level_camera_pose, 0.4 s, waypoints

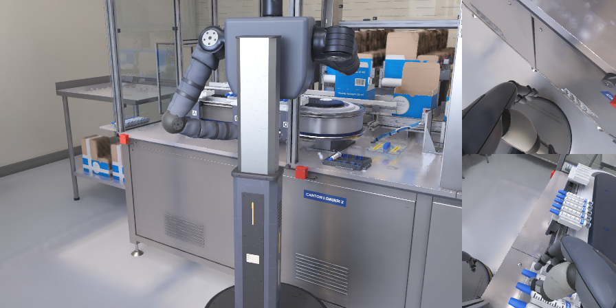R 231 323 2128, -2 92 -40, -80 23 56, 5, tips 15 32 124, 16 61 126, 6 44 74, -10 40 66, -21 39 60. L 134 651 1860, 61 72 -32, 37 -62 -69, 96, tips 15 12 123, 21 -106 124, 4 -106 125, -13 -107 122, -28 -104 102. Base. Camera 1416, 0 28 96, 100 2 0
R558581782498592460420523556005t500500500i500500500m500500500r500500500l500500500 L534663715561572468537438431096t500500500i500500500m500500500r500500500l500500500 B500500500

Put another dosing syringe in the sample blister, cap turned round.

R557588782498592460420523556005t501500500
